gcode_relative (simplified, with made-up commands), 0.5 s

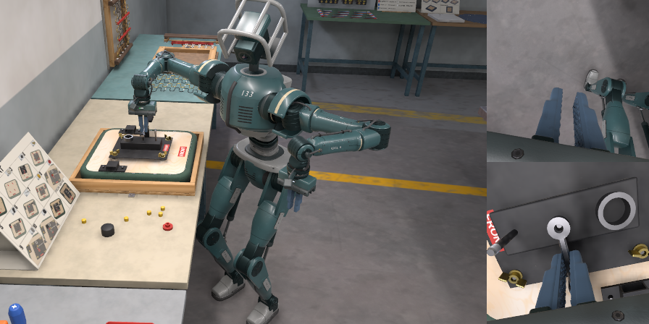R 298 -368 152, 1 0 -100, 71 -70 1, 7. L 295 453 186, -1 -1 -100, 11 -99 1, 14. Base. Camera 1277 1165 1030, -63 -60 -50, -71 70 4

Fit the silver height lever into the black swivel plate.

T1 G91 G1 X-0.3 Y0.2 Z-20.1 A0.0 B0.0 C0.0 S0.0
